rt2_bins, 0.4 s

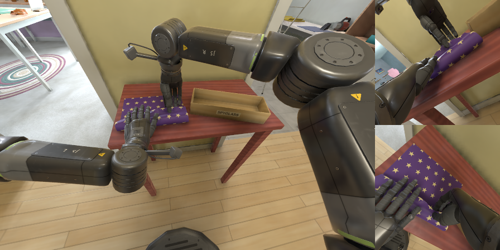R 589 -24 53, -48 -1 -88, 87 3 -48, 4, tips 15 39 124, 21 52 123, 4 65 125, -13 65 122, -27 67 109. L 536 63 -21, 48 2 -88, -88 -3 -48, 29, tips 55 -104 73, 26 -143 97, 5 -153 102, -17 -145 97, -40 -123 85. Base. Head -10 32. Camera 230 -15 367, 64 -15 -75, -17 -98 5

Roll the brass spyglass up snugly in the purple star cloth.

0 128 128 128 128 128 128 246 128 122 128 128 136 130 128 128 128 128 128 128 128 128 128 128 128 128 128 129 128 176 129 128 129 128 128 128 128 128 128 128 128 128 128 128 128 128 128 128 128 128
